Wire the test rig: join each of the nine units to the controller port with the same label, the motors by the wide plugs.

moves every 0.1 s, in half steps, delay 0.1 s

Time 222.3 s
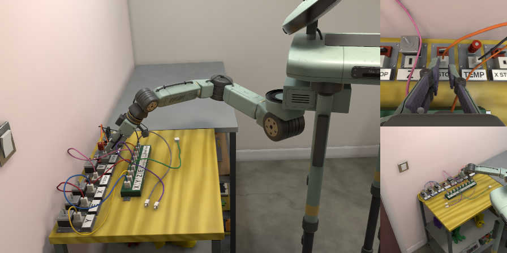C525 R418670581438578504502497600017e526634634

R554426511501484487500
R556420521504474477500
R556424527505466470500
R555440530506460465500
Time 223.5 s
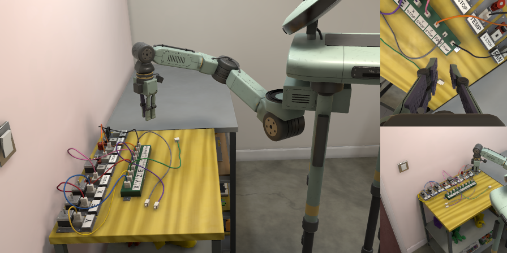C525 R453645598499600504426496567027e531614632

R546506529532454477500e516454487
R548510528533454480500e520470496
R548520528536456483500e523482504
R543532528535458486500e525490509
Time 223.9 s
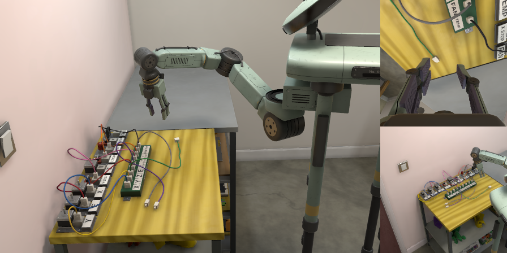C525 R463647605509595530407497537050e535606630

R543542528534458488500e531496513
R541556527534458493500e535500516
R540568525533460496500
R534568521527468498500
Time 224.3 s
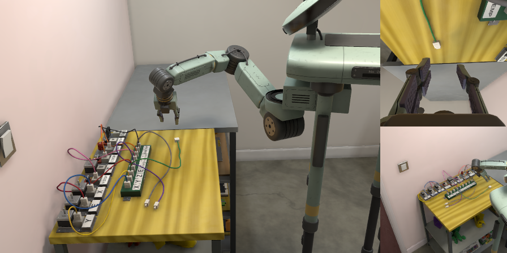C525 R473658611501583556400499504050e542605632

R528566517523474499500
R520548511515480500500
R513530506509488501500
R505514502504496500500
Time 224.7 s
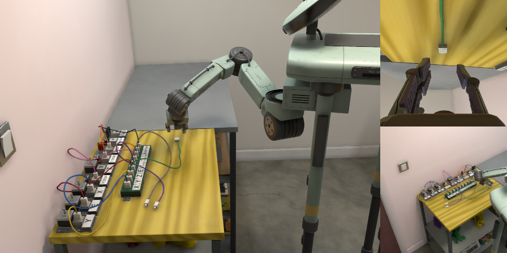C525 R478670614490573568401500485050e546607636

R501504502
hold
hold
R499508503500500500476
R499518507e501502502
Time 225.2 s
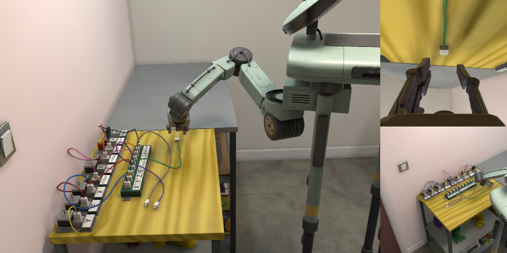C525 R479671615489572569401500484050e546608636

R498528512500498500500
R499534513
R497534510
R498528505
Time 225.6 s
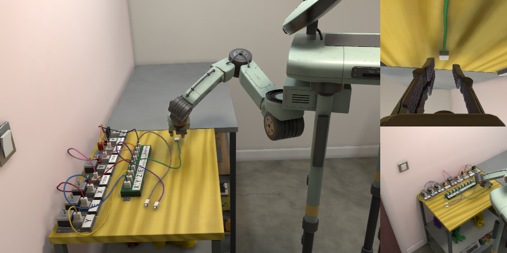C525 R478677617489572569401500484030e546610637

R499518503
R500510500
hold
hold
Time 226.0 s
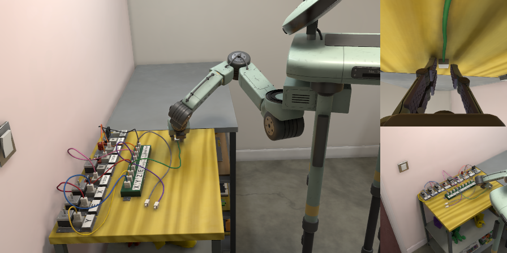C525 R478681618489572569401500484026e545612638

R500502500499498498474
hold
R500502500498500501500
hold
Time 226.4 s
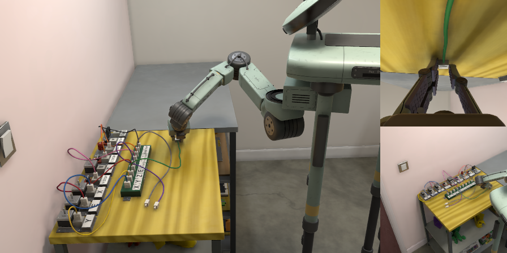C525 R478681617489572568401501483020e546612638

hold
hold
hold
hold
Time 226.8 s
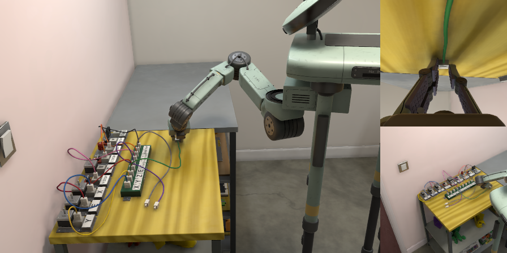C525 R478681618489572568401500483019e546612638

R500496500498500501500
R500488500494500500500
R500474500489500500500
R497460499485500500500
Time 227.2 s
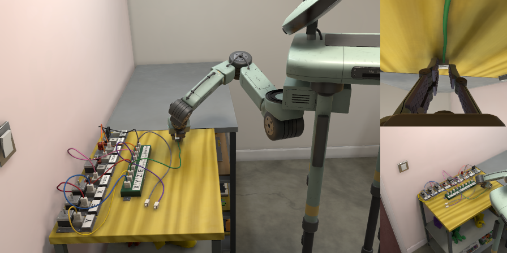C525 R478679617488574566401500483019e547612638

R494442490482500499500e526480500
R491424478478500500500e517476495
R483408462477500501500e506478493
R476402451472500500500e490480487
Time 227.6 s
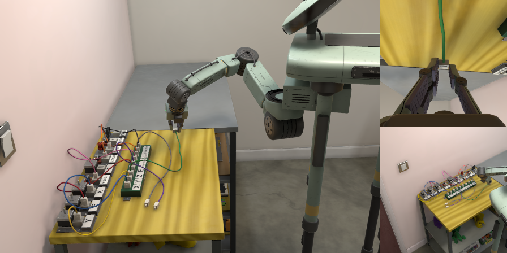C525 R477665614488583554401497483019e553609639

R467404440465500499500e477486486
R459416437459500499500e467496487
R449434432451500500500e455512490
R438454432445498503500e450530494
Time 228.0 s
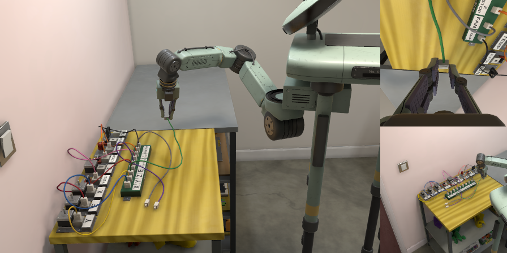C525 R469645601488595528401493485019e548605636

R426474433443498503500e444542494
R418488434444500505500e436554491
R409500435444500505500e435558487
R403508440447500506500e434560481
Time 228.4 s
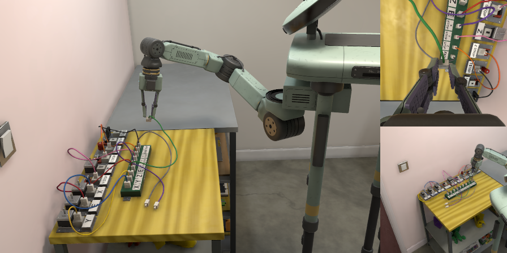C525 R452639586487598486402485489019e535614634

R397514442449500507500e435566477
R393524444451500507500e432570469
R399536448455500507500e439566466
R405548452460500507500e447570465
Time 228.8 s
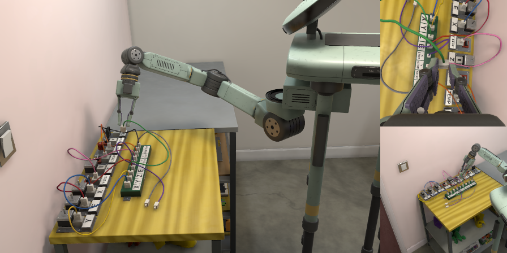C525 R430643573484585450402478495019e520627628

R417560460466502507500e452568467
R432566471474502504500e467564472
R452570483482502503500e479556480
R469570493488502503500e490544491
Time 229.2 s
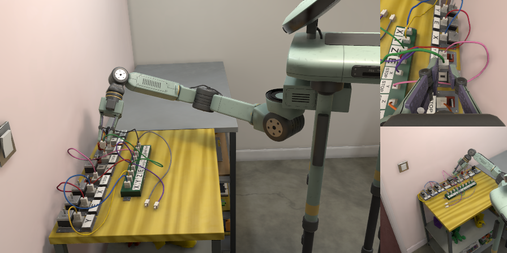C525 R413655565481570431403475501019e510641620

R484562502494500502500
R494550511
R499542513
R501532513
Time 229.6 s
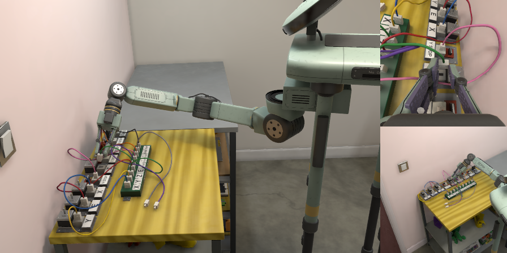C525 R410668566480567428404474502019e509650619

R501522508
R500514504
R499506503
hold
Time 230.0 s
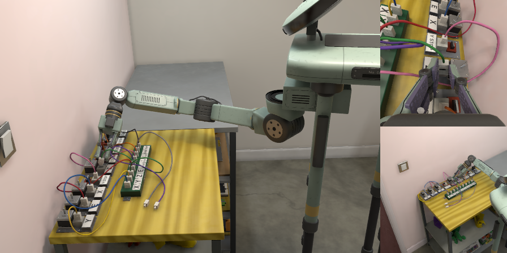C525 R410672568480567428404474502019e509653619

hold
R502504499
R502506499499502503500
R500508500
R500508500
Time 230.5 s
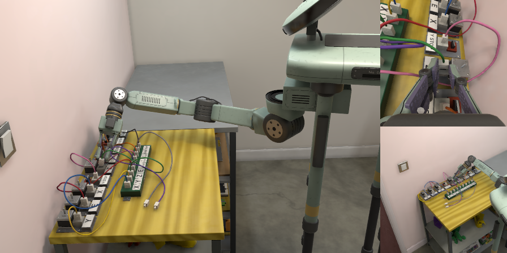C525 R410673568479567428404473502019e510654620

R500510500
R500510500
R500510500
R500510500
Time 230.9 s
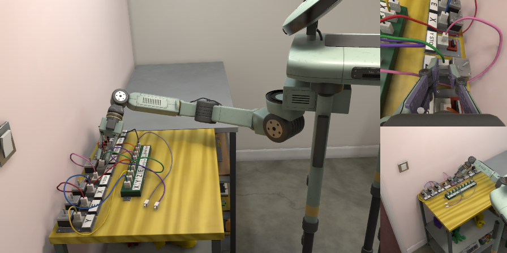C525 R410674568479566428404472503019e510655620

R500510500
hold
hold
R500506500513502499500
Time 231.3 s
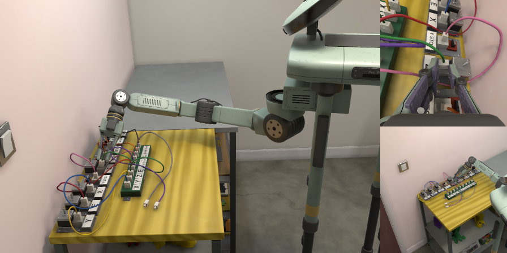C525 R410675568478566428404472503019e511656620

R500504500525506498500e500464506
R498502501533510496500
R498500501536510492500
R496502501537510490500
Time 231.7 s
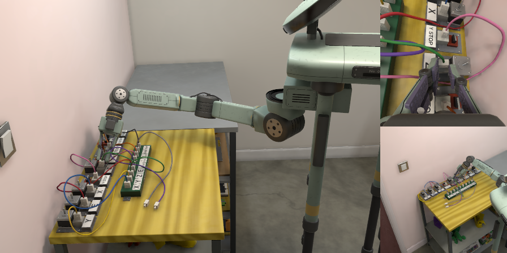C525 R410674567476578442404473503019e511650621

R496502500533508487500
R496502500525506488500
R496504501518504491500
R497510499516504496500
